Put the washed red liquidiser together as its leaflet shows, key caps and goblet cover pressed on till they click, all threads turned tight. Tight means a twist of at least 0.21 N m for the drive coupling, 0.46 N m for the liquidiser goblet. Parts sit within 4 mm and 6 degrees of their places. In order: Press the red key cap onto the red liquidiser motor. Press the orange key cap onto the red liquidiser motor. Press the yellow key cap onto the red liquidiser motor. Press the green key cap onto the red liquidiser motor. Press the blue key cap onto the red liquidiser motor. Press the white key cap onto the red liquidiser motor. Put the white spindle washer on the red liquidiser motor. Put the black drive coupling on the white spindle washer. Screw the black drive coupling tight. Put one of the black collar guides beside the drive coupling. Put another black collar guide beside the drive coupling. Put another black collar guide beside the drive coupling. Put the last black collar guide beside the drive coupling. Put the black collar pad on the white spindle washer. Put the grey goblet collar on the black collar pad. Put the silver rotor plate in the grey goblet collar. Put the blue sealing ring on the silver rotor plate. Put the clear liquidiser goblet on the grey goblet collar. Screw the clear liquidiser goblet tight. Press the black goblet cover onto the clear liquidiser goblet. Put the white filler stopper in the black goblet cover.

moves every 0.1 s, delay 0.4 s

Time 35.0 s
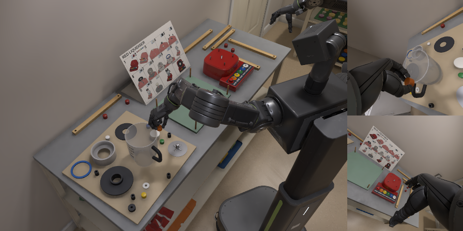C548 R615692557500600500431500572081t513490603i518589604m503590605r489590602l476588586e703666523 L481740451502598480600500510015t512474604i520446605m505446605r491464547l482465543e519659398

B530456538
B525463533
B520471526
B514479519
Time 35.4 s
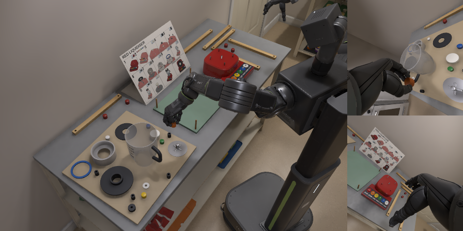C548 R613693580500600500421500562081t513490603i518589604m503590605r489590602l476588586e705666559 L495740456505598480597500524015t512474604i520446605m505446605r491464547l482465543e540658408

B508488511
hold
hold
hold
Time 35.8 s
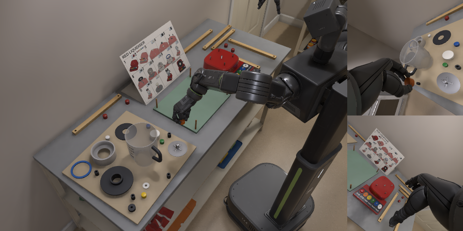C548 R610693593500600500416500555081t513490603i518589604m503590605r489590602l476588586e703666582 L503740459507598480595500532015t512474604i520446605m505446605r491464547l482465543e554658416

Lt502490497i499505498
hold
hold
hold
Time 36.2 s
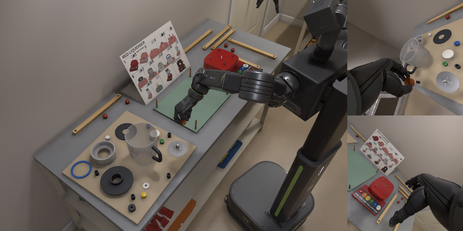C548 R609692594500600500416500554081t513490603i518589604m503590605r489590602l476588586e702666587 L504740459507598481594500534015t512474604i520446605m505446605r491464547l482465543e556658418

hold
L501490499
L501480499
L501468501500502500500
